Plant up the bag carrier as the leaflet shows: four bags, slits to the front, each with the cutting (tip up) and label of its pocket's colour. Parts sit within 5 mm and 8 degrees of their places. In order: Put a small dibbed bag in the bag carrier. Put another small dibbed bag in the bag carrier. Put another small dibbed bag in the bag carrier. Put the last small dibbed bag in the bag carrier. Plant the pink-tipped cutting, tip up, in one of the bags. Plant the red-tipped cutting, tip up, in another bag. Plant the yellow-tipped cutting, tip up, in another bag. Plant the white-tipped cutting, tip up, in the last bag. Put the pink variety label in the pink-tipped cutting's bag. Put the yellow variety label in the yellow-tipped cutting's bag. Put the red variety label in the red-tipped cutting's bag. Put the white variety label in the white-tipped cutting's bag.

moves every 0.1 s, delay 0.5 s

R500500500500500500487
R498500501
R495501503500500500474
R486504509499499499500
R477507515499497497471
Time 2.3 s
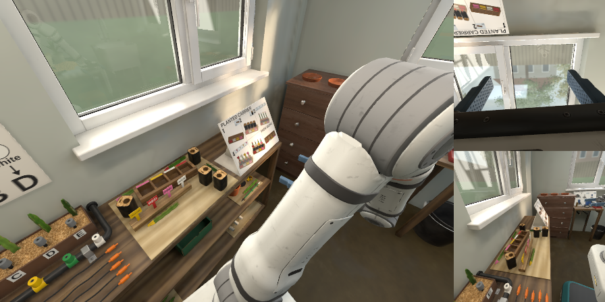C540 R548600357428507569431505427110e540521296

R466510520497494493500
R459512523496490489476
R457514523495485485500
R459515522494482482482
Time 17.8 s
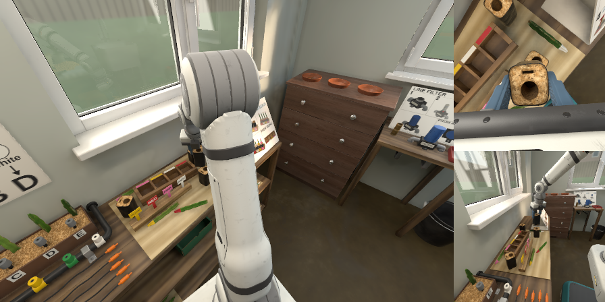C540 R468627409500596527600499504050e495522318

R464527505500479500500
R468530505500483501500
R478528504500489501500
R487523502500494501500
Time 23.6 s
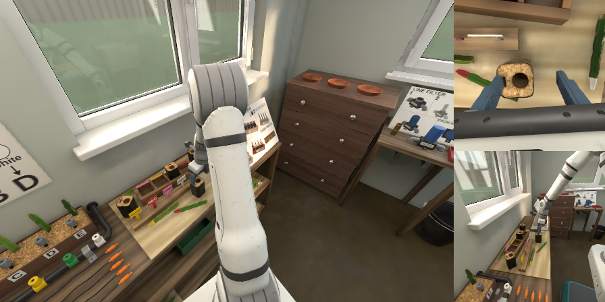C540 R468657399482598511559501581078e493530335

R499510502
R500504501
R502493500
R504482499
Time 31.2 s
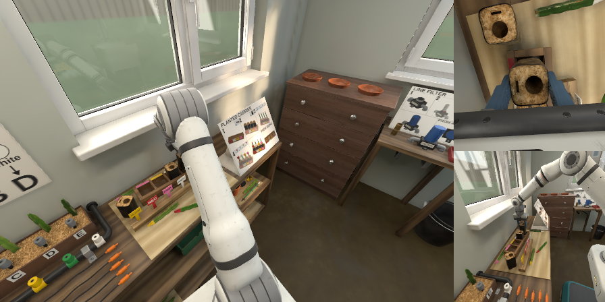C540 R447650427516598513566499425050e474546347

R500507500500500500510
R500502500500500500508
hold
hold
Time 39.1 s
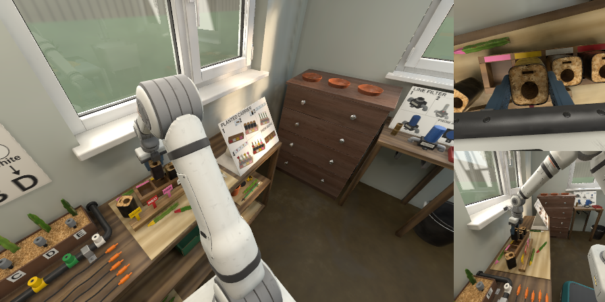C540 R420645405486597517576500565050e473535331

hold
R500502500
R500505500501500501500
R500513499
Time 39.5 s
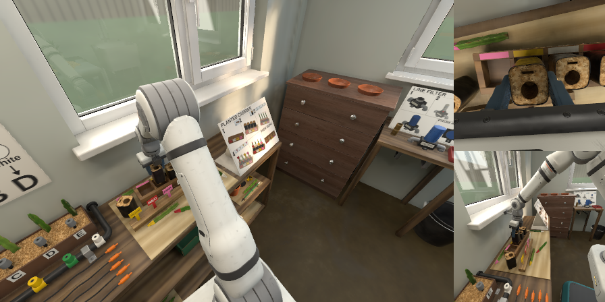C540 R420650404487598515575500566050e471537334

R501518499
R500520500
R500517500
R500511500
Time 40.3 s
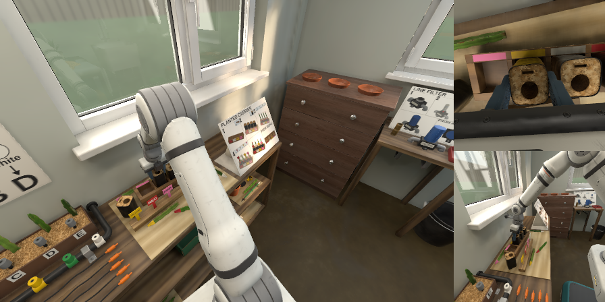C540 R420657404486598516575500566050e469540336

hold
hold
hold
hold
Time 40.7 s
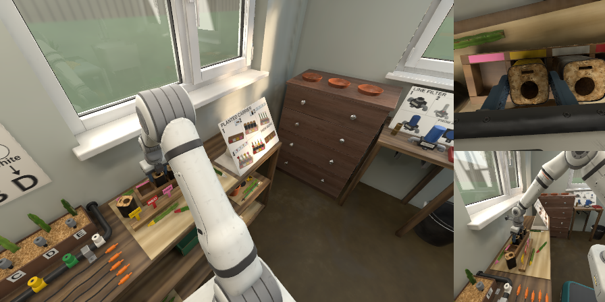C540 R420660404486598516575500566058e468541337

R501496499
R502491499
R503480497
R503470493500499500513
R498462483502492502500
R491462473503484503519
R484471465503477503500
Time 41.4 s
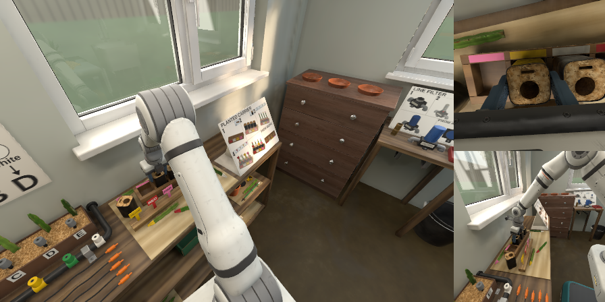C540 R420660404486598516575500566058e468541337

R479483461502473502500
R476493459502471502500
R475499459501471501500
R474506461501471501500
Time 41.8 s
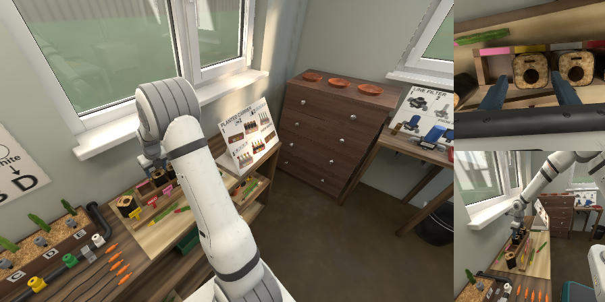C540 R421649401484597516572500569068e472535331

R474513464500473501500
R478520471499478500500
R483522480499485499500
R489518490499492499500
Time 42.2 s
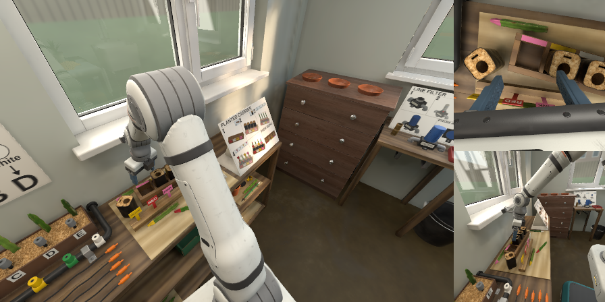C540 R414641388477596513548499588078e475529321

R495511496499497500500
R498505499
R500502500499500500500
R500500500
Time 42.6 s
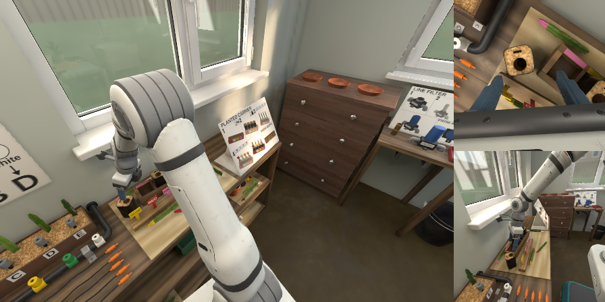C540 R403644373472596504510499599078e470530319

hold
R500500500
R498504500
R497509500
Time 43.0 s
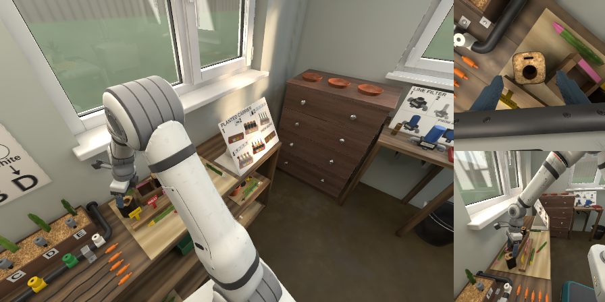C540 R399651369473596500500500600078e466532321

R495517500
R493521500
R493521500
R495517500
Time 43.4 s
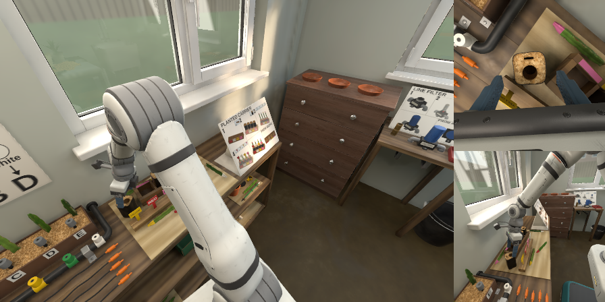C540 R399651369473596499500501600078e466533321

R497512500
R498508500
hold
hold
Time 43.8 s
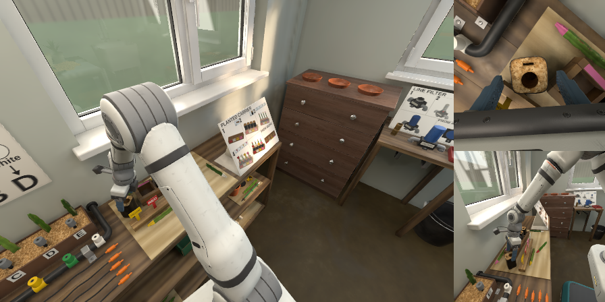C540 R397658369473596499500501600078e462536323

hold
R500500500501500500465
hold
hold
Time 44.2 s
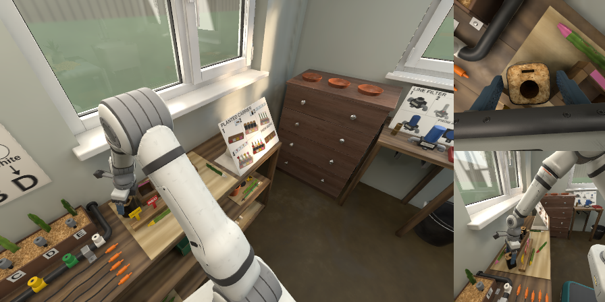C540 R396663369473596499500501600078e459539325

hold
hold
hold
hold
hold
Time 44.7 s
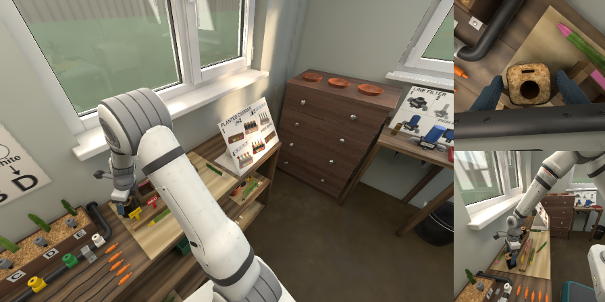C540 R395663369473596500500500600077e459539325

hold
hold
R500497500
R501492501
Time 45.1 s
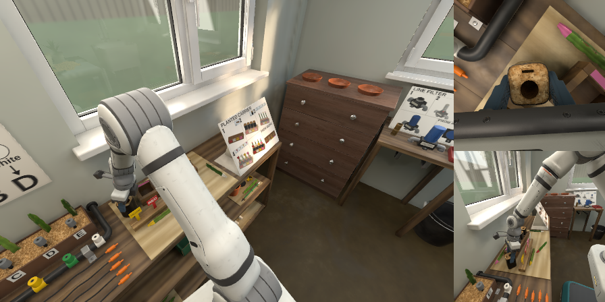C540 R395663369473596500500500600051e459539325

R501481503500503500500
R503472506500508500500
R505468512500516500500
R508470517500522500500
R509474522500526500500
R511477525500527501500
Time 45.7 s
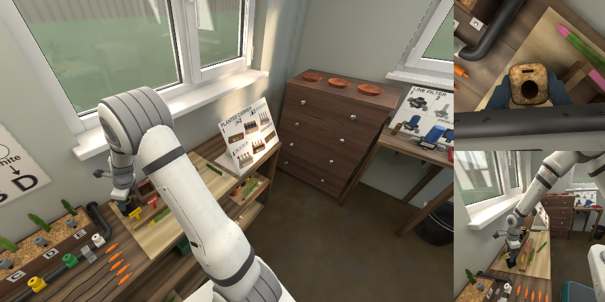C540 R396661369473596500500500600050e460538325

R513483528500527500500
R514488529500526500500
R513497528500526500500
R512505527500524500500
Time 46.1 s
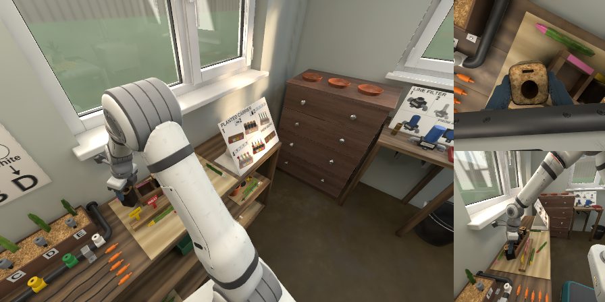C540 R398650373474596505520500598050e465533321

R509513520500517500500
R505517511500510500500
R503515504
R501508501
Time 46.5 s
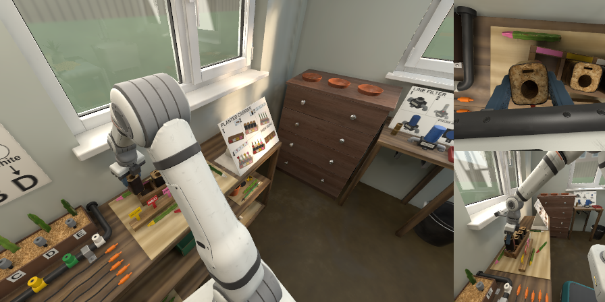C540 R403642386478596516558500581050e469531321

R500503500
hold
R500500500500501500500
hold
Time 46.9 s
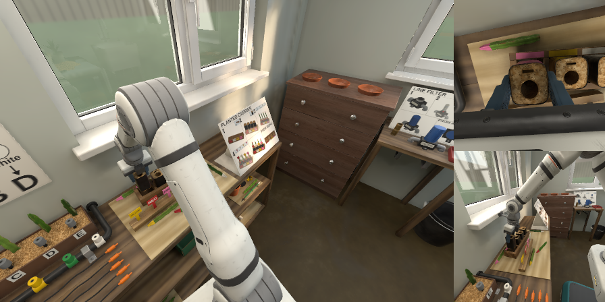C540 R407648393482596520574500567050e467534326

hold
R500502500
R500505500501500500500
R500513500
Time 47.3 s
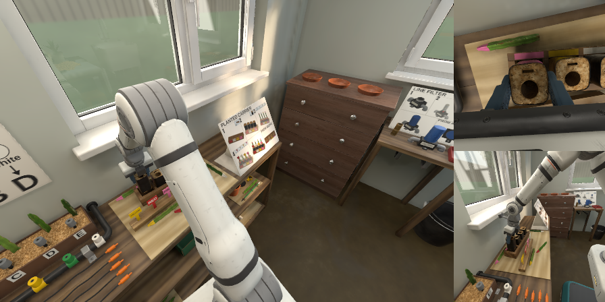C540 R407649393482596520575500567050e466535327

R500519500
R500520500
R500517500500500501500
R500511500
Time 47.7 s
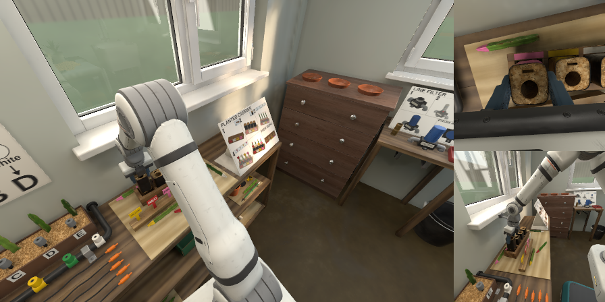C540 R407650393482596520575500566050e466535327

R501507500500500500510
R500503500500500500508
hold
hold
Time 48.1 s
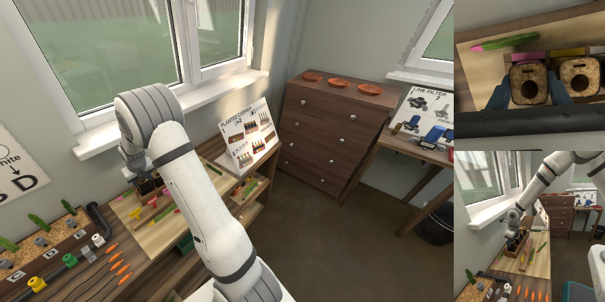C540 R407657393482596521575499566050e464538329

hold
hold
R501496499
R502491498
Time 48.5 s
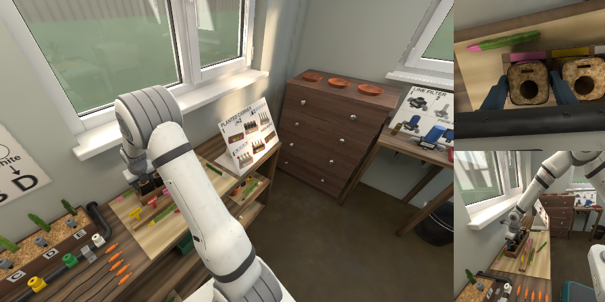C540 R407660393482596521575500566058e463539330

R504481496
R504472494500501500500
R498468492500510503500
R489471490499519506500
R482483491497526508500
R478494493495529508487
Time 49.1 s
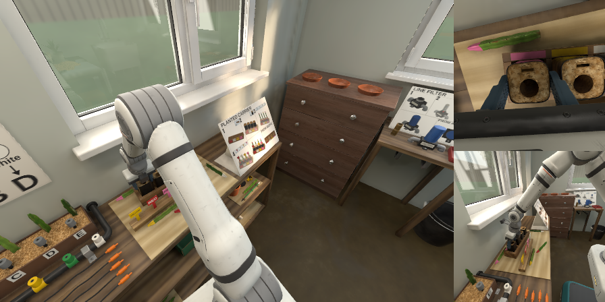C540 R407658393482596521575500566058e464538329

R478504495494530507500
R477508496494530507474
R478510497494530507500
R479512498494531507476
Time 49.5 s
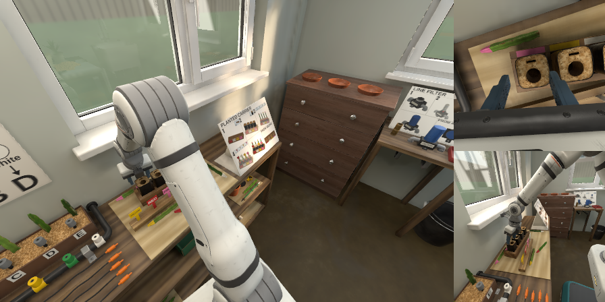C540 R406647390481595523583503556058e467533323

R481513499495531507500
R482515499495531507500
R484516500495531507500
R485518502495530506500
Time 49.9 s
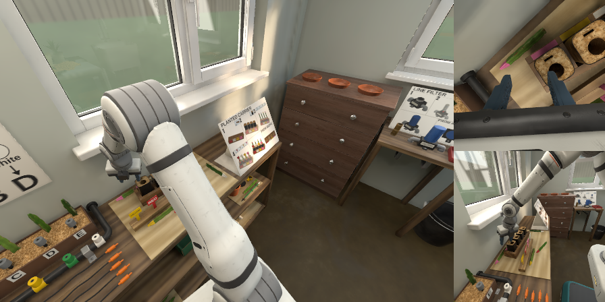C540 R399646388481595525597513522053e463535322

R487521502496526505500
R489523503497520503500
R493518503498512502500
R496511503499505501500
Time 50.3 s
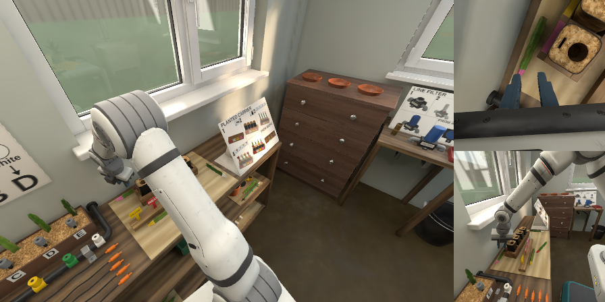C540 R389652387483595526593524473024e456540324

hold
hold
hold
R500505500
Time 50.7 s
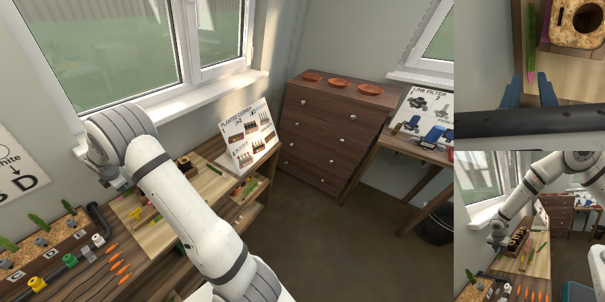C540 R384661388487596526575527440024e449547327

R499510501500501500500
R498517503
R497521505
R497521506
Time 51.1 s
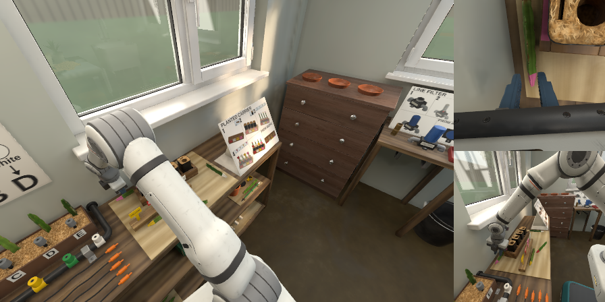C540 R383664389487596526572527436024e448549328

R498518505
R499511503
R499507502
hold
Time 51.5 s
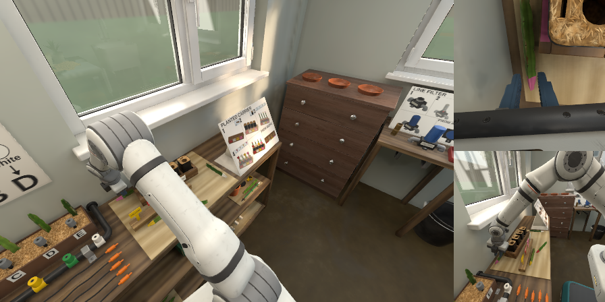C540 R382667389487596526571527435024e446552329

hold
hold
hold
hold
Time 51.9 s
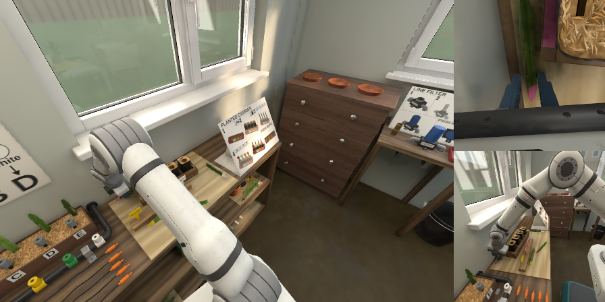C540 R381675391487596526571527435024e443557332

R500500500500500500476
hold
hold
hold
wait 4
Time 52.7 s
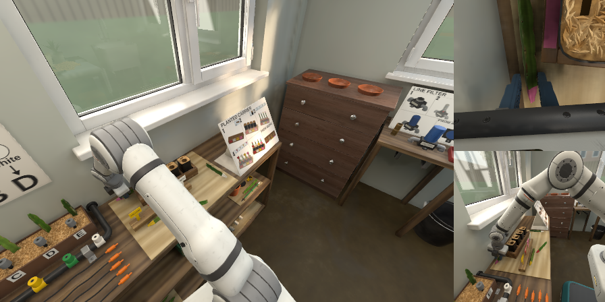C540 R381676392487596526571527435024e443558333

hold
hold
R500498500
R500492500
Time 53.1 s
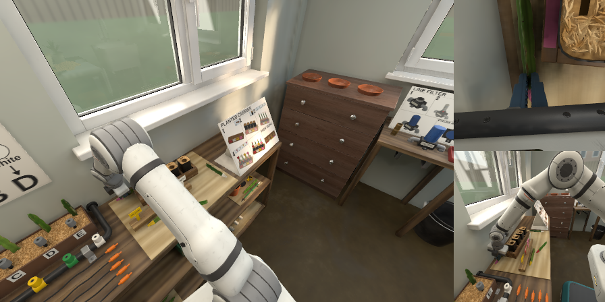C540 R381675392487596526571527435005e443557333

R500480500499498501500
R501469499498497504500
R502463498494496509500
R502464496490496514500
R501469496486498518500
R501474496485501519500
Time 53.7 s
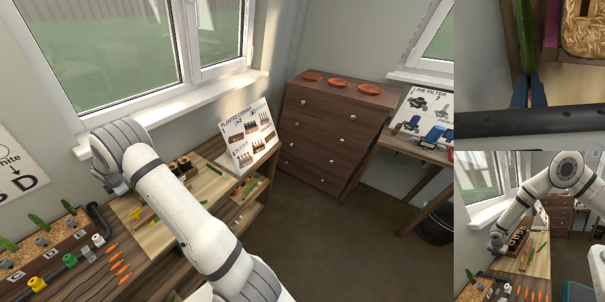C540 R381673391487596526572527436005e443557332

R501477496483502520500
R502477497482503521500
R503476498481504523500
R504474498480505524500
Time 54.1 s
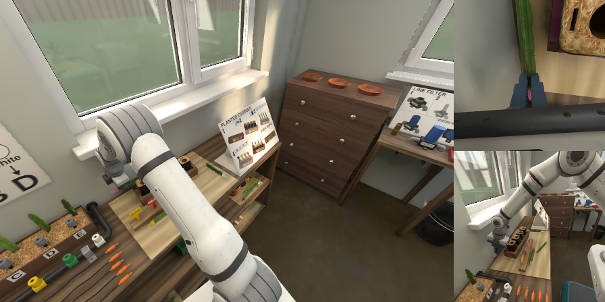C540 R382659390472595516571531436005e451548331

R506473498479506524500
R508472499479507524500
R510472499478508525500
R512472499478509524500
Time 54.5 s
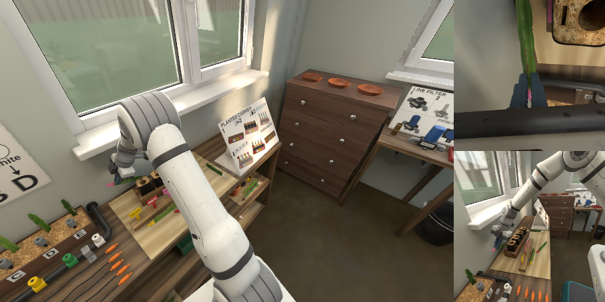C540 R382651389450586498560534428005e460544334

R513473501478510524500
R516473502479510523500
R523472504481511519500
R531472505484512514500
